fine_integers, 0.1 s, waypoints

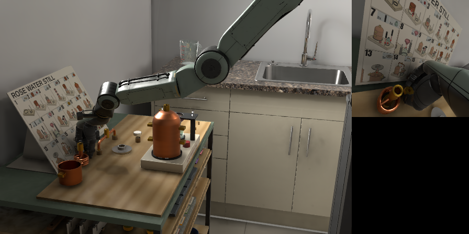R 772 -25 890, 5 6 -100, 77 -64 0, 20, tips 20 37 148, 31 76 150, 8 77 150, -13 49 71. Base. Camera 138 1228 1504, 23 -91 -33, -97 -25 1
77222,-2517,88959,-28181,-13134,-1017,2042,1961,3706,14840,3057,7615,14958,760,7700,14989,-1339,4930,7123,0,0,0

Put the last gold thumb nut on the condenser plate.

76739,-2747,92644,-28239,-12919,-986,548,2061,5166,14415,2956,6975,14788,736,6865,14699,-1339,5017,6866,0,0,-5
